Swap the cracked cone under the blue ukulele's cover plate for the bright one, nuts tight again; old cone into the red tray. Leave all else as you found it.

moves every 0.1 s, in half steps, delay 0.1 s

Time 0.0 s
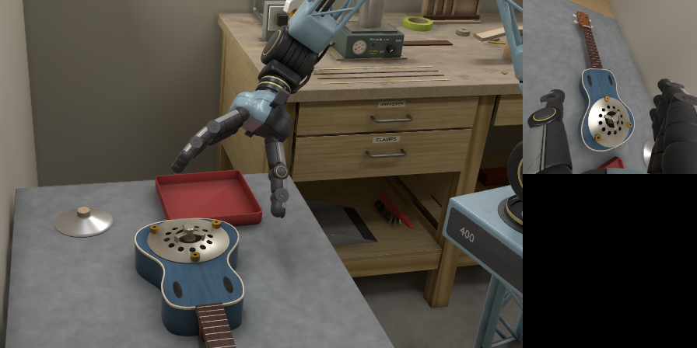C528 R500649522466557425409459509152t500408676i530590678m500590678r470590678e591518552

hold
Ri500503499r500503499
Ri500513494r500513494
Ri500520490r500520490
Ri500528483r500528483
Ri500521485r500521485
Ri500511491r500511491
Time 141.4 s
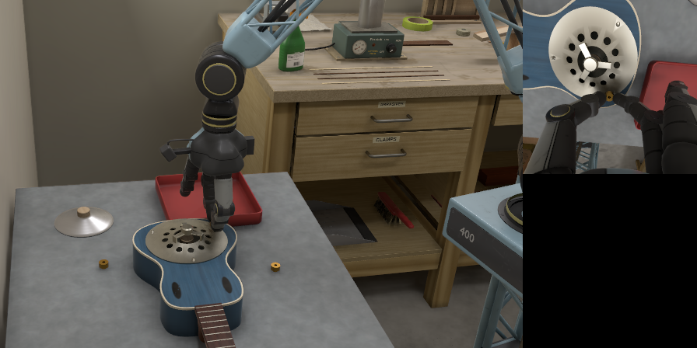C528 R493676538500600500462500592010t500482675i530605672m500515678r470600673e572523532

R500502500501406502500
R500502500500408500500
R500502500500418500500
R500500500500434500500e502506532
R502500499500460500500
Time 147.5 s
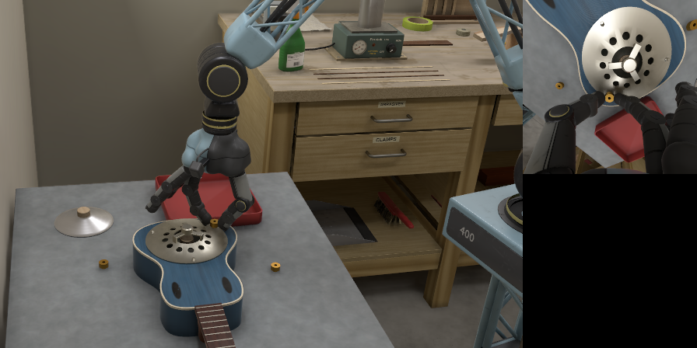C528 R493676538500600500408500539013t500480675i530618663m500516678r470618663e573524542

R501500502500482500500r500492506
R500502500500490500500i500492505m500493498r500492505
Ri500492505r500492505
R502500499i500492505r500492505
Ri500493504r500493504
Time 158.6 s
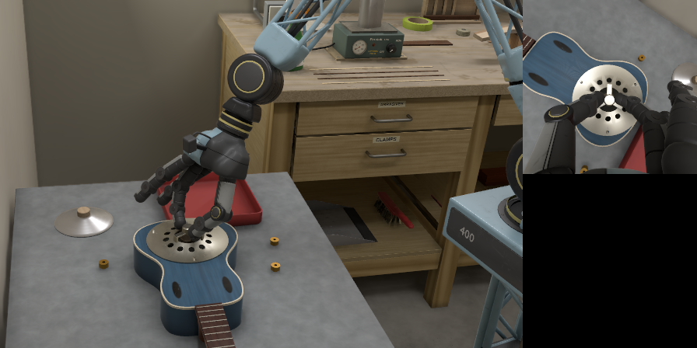C528 R482674527463588471431495572015t500479676i530602673m500518678r470605671e582526563

Ri500495502r500493504
Ri500495502r500495502
R500496500
R500494500
R500488500r500498501
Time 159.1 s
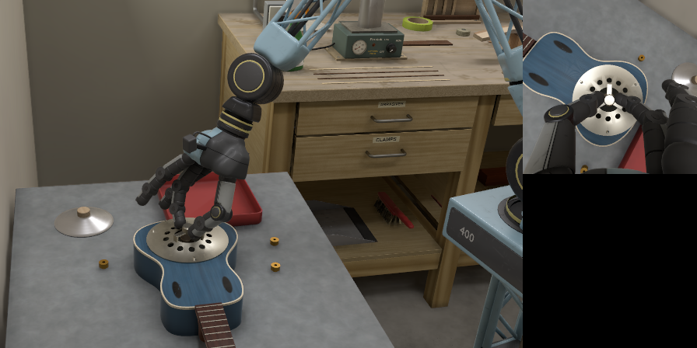C528 R482674527463588471431495572015t500479676i530596676m500517678r470597675e582526563

R497482495t500507497i500499501m500488495
R478472479t500504498m500493497r500498501
R456468458t500504499i500502499m500493498r500501499
R436470438t500506498m500492497
R428474428t500507498i500501499m500491497
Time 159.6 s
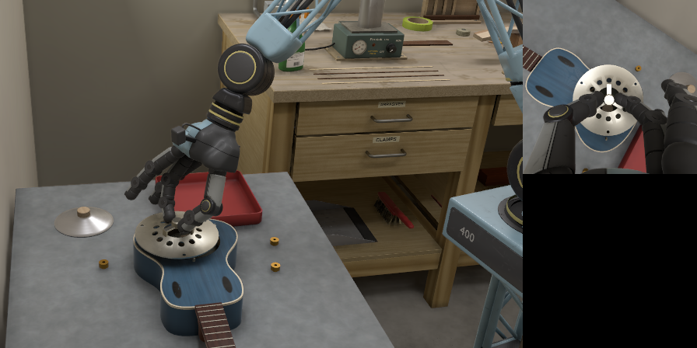C528 R476668521463588471431495572016t500478676i530596676m500518678r470595676e582524558

R422480423t500508497i500499500m500489496r500500501
R420490422t500509497m500487495r500499501
R422508423i500499501m500486495
R426528428500498500500t500509497
R437556442r500499500
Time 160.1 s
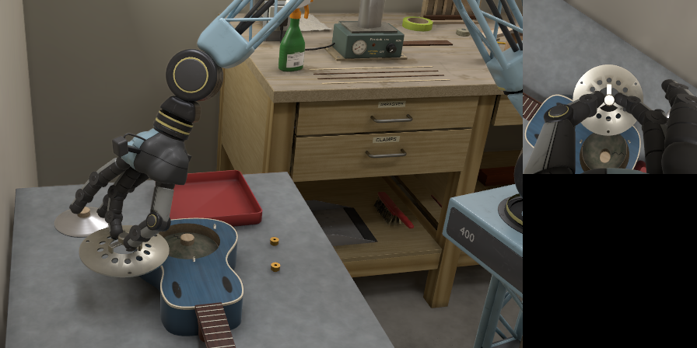C528 R455666502464589471431495572015t500478676i530595676m500517678r470595676e567528544

R453578456
R475578476
R489564490
R500538500
R502518501
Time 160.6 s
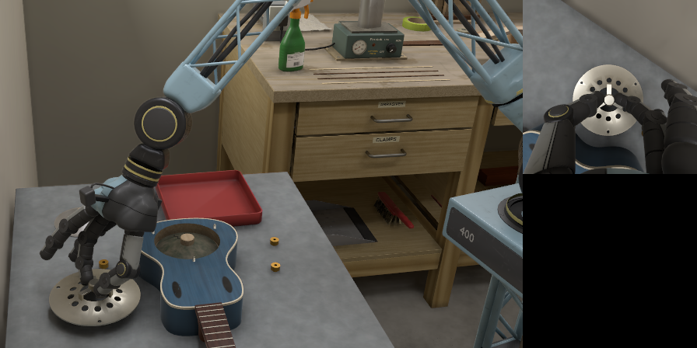C528 R446683494464589471430495571015t500478676i530595676m500517678r470594676e550540539

R502504501
hold
hold
hold
R500498500
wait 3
R500500500498500501500
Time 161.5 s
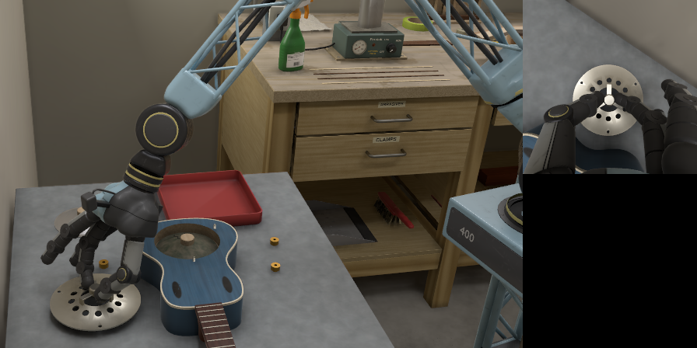C528 R447685494464588471430495571015t500478676i530595676m500517678r470594676e549541539

R498504501
R496508501496500499500
R498510499
R500510500
R502510499
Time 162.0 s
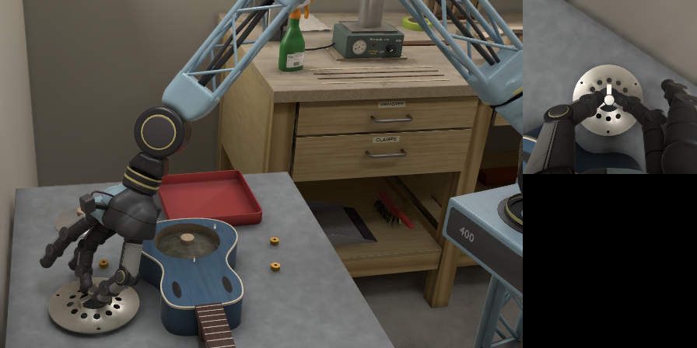C528 R446686494464588469430497571015t500478676i530595676m500517678r470594676e548543542

R502508499
R501506502
R501504502
R500504500
R500504500
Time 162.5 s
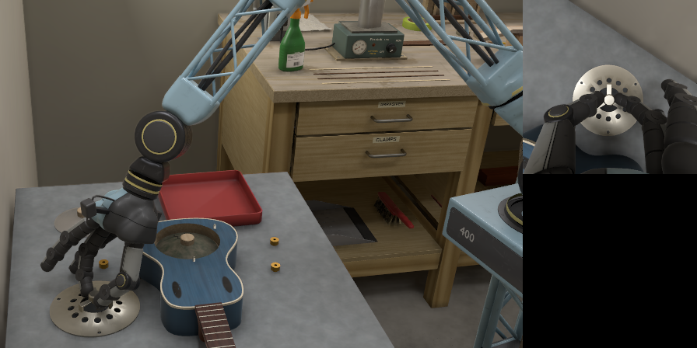C528 R446688494464588469430497572015t500478676i530595676m500517678r470594676e547544542

R500500500
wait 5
Rm500487495
Rt500504499m500494498
Rt500499500m500500501
Rm500501500
Rt500499500
Rt500499500m500501499
Rt500498500m500501500
Rt500494500i500504498m500506500r500504498
Rt500493500i500516491m500506500r500515492
Rt500494500i500520488r500520489
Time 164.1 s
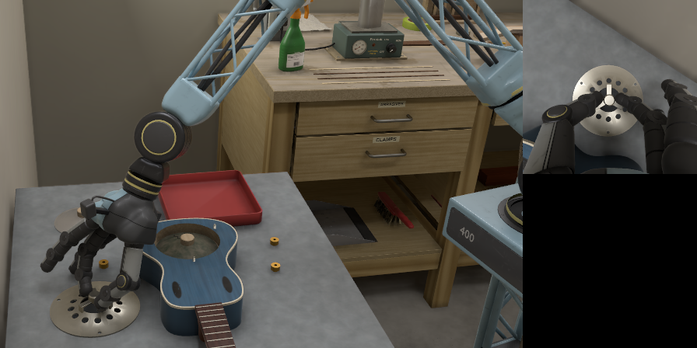C528 R446688494464588469430497572022t500475676i530596676m500521678r470595676e547544542

Rt500498500i500516490r500519488
Rt500501500i500514490r500514490
Ri500511492m500501500r500510492
R500496500r500507494
R500490500i500503497
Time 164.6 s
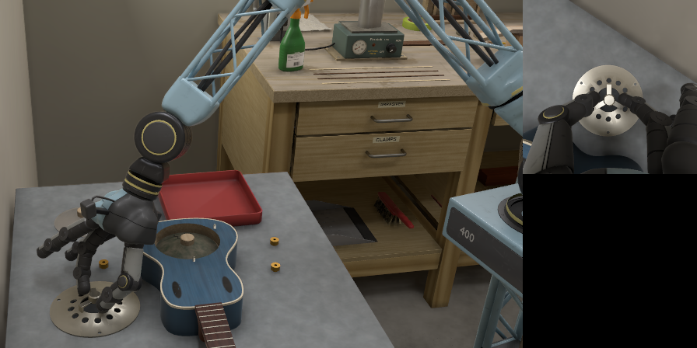C528 R446688494464588469430497572031t500471676i530621660m500525678r470620661e547544542

R502482499500502500500i500501499
R505472503i500503497r500501499
R521460517502512499500
R546450540503528497500
R566446555503540497500i500504496r500501500
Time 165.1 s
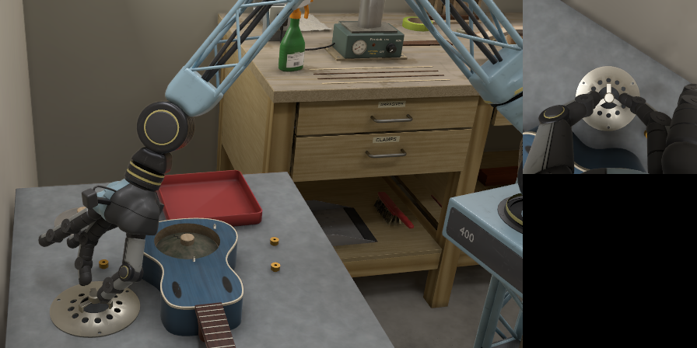C528 R448683496463588470433497574031t500472676i530622660m500526678r470624657e551540540

R575452565503544497500
R576462571503546497500
R581468572502548499500i500504496
R583476571502550501500i500503497
R583488573501550504500
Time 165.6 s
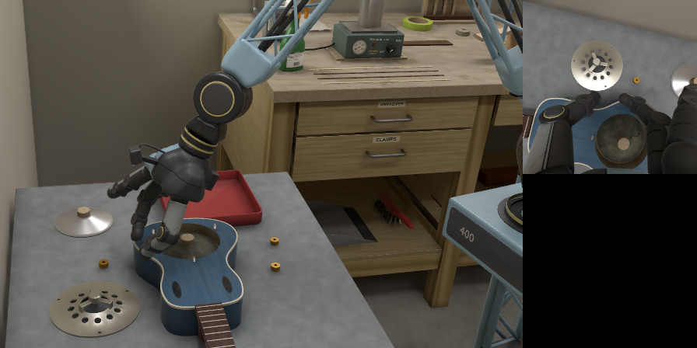C528 R466671512456589488466496594031t500472676i530622660m500526678r470625657e572522528

R568504561501542504500
R549518545501530504500
R525524524502516501500
R509520512502508499500
R502512501i500503497
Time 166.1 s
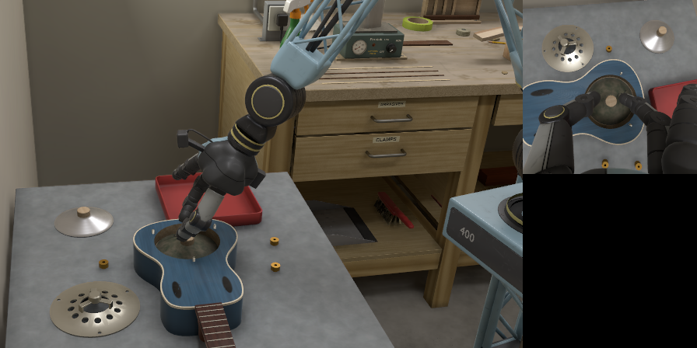C528 R481672526451587502497495600031t500472676i530621660m500526678r470625657e581517520

hold
hold
Ri500503497
hold
hold
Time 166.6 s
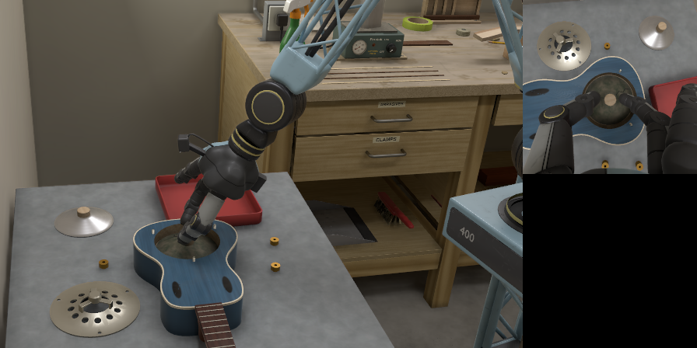C528 R481674526451587503498495600031t500472676i530620661m500526678r470625657e580517519

Rt500501500i500505495m500499500
R502504501i500503497
R503506503
R503510503i500506495
R501510502
R500512500i500507493
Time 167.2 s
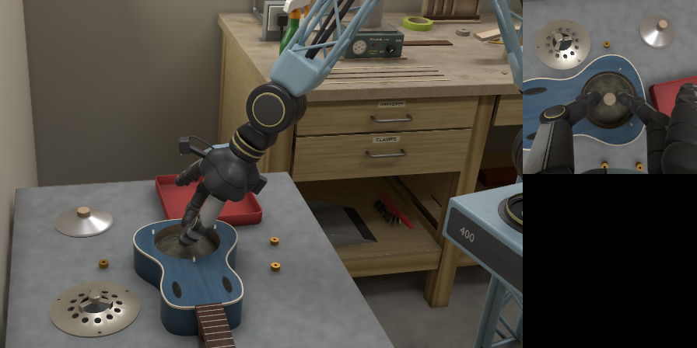C528 R482675526451587503498495600029t500472676i530620661m500525678r470625657e579518520

R500510500i500503497
R500510500i500502498
R500510500
R500512500i500504496
R500512500
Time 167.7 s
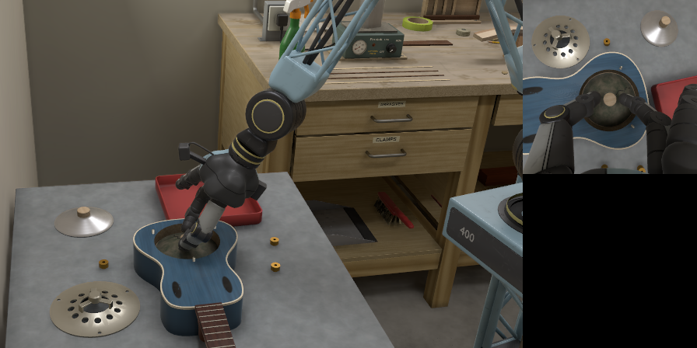C528 R482678526451587503498495600029t500472676i530622659m500525678r470625657e577519521

R501508502
R500506500i500504496
R500500500
hold
Rt500499500
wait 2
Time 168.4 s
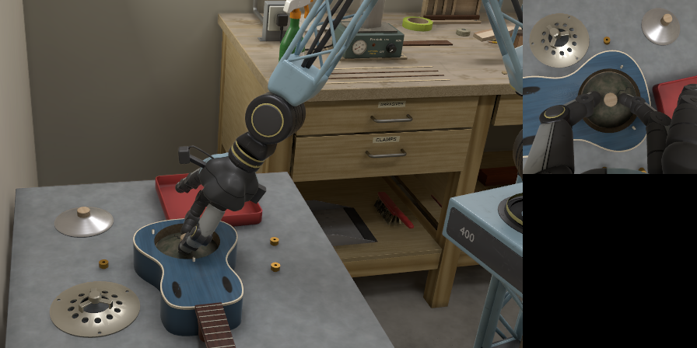C528 R482680526451587503498495600030t500472676i530622660m500525678r470625657e575520522

hold
R500498500t500501500i500503497m500499500
R500496500t500505500m500495500
hold
Rt500505500m500495500
Rt500505500m500495500
Rt500501499m500497499r500499501
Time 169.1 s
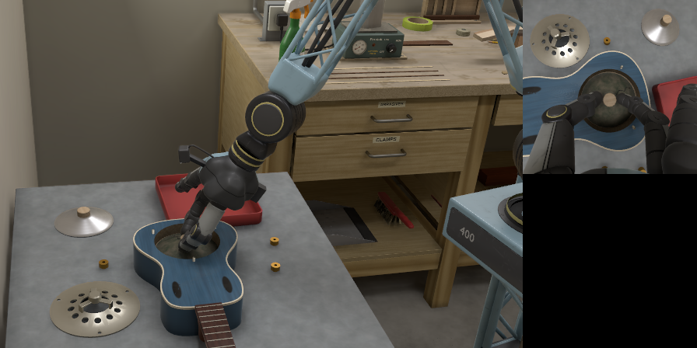C528 R482679526451587503498495600022t500476676i530621661m500521678r470625657e576520522

Rt500502499i500501499m500495498r500496503
Ri500498501r500494505
R500498500t500505499i500497502m500494498r500493506
R500494500i500498501r500492506
R500488500
R500476500t500504499i500503498r500495503
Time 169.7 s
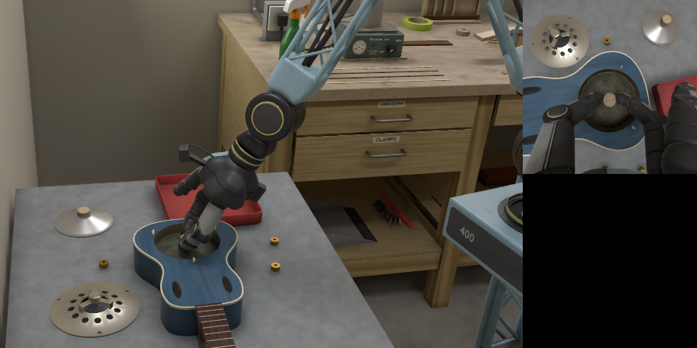C528 R482679526451587503498495600020t500477676i530613667m500520678r470617663e576519522

R501464504r500495503
R504446514500504500500
R506436531499510498500
R510448563499520498500r500498502
R516472593499530496500
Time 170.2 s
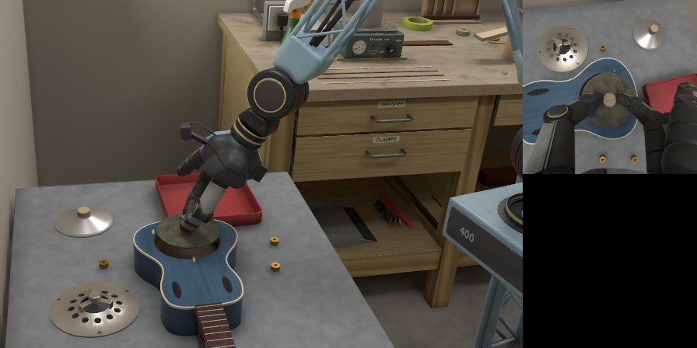C528 R482668529452587505501495600020t500477676i530615665m500520678r470610668e585515517

R518496609499534496500
R519508611501536498500
R519520613502536499500
R517526611502536499500r500501499
R517532613502536501500
